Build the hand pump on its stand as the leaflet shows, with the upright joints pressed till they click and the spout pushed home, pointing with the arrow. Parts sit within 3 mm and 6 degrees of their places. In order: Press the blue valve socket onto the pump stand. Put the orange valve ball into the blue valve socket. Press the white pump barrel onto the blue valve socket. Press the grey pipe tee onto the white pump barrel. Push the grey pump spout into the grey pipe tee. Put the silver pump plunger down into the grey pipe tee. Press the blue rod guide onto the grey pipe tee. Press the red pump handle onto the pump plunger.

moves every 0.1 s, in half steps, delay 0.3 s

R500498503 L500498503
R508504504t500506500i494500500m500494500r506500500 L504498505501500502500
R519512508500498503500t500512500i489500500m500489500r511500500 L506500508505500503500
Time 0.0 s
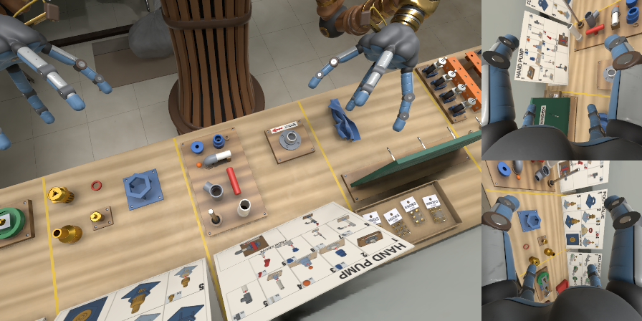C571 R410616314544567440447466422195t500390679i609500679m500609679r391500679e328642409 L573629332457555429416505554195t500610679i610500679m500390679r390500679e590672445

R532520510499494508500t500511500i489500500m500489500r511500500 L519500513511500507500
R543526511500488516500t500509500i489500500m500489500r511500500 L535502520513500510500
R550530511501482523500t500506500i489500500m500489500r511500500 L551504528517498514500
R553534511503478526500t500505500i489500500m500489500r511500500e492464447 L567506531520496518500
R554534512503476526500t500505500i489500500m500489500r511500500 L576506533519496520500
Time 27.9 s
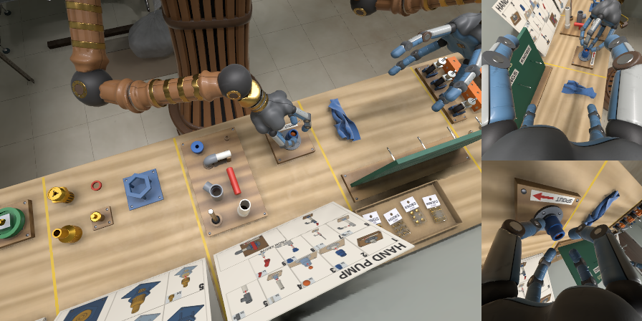C571 R547680337566575493574433492082t500435686i532500679m500536679r468500679e400653355 L620634352438559448422447534195t500610679i610500679m500390679r390500679e612655454

hold
hold
hold
Rt500497501i506500502m500504501r494500503
Rt500478506i525500506m500522506r475500506
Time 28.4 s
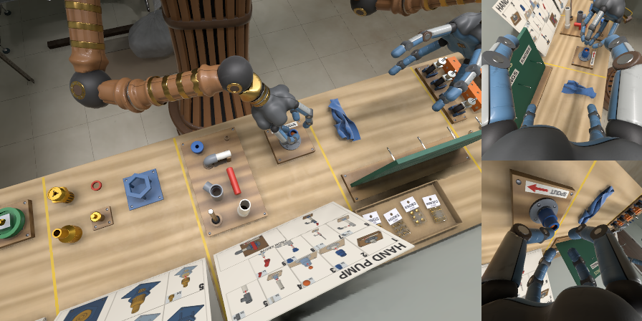C571 R547673337566575493574434492046t500467679i532500679m500532679r468500679e401651353 L620634353438559448422447534195t500610679i610500679m500390679r390500679e612655454

Rt500455506i575500501m500550506r425500501
Rt500438501i599500483m500566500r401500483
Rt500446494i576500480m500557494r424500480
Rt500467493r461500481
Rt500485496i516500489r487500490
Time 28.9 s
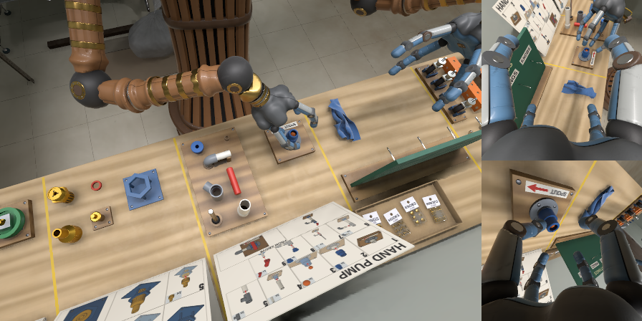C571 R547673337566575493574433492110t500435686i578500686m500564686r422500686e401651353 L620634353438559448422447534195t500610679i610500679m500390679r390500679e612655454

Ri513500490r490500493
hold
Rt500501500i506500495
R496498498t500509500m500495500r492500493
R493496495t500513500m500489500
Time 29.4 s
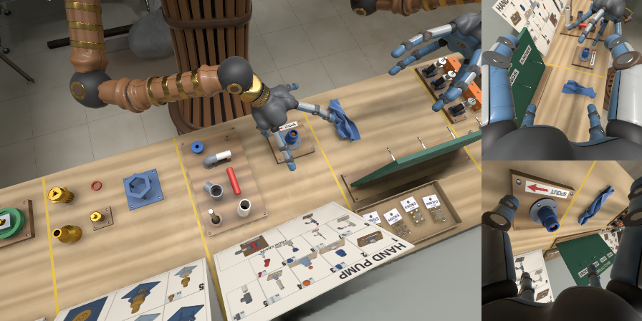C571 R547673337566575493574433492195t500389679i642500661m500609679r363500666e401651353 L620634353438559448422447534195t500610679i610500679m500390679r390500679e612655454

R490494490498502501500m500488500
R486492486497502503500t500508499m500489499
R483490483494502505500t500505500m500489500
R482490484492502506500t500505500m500489500e496476480
R480490482492502509500t500506500m500488500e498474478
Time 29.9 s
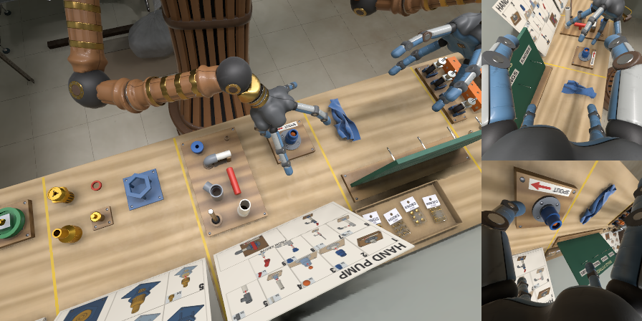C571 R545673335566575492575434492176t500402679i646500657m500598679r354500658e400651353 L620634352438559448422447534195t500610679i610500679m500390679r390500679e612655454

R478490479490502510500t500507500m500488500e501474479
R478488477489502512500t500508500m500488500e502474477
R475486476487504513500t500508500m500488500e504472476
R475486476487504513500t500508500m500488500
R475486476487504513500t500508500m500488500
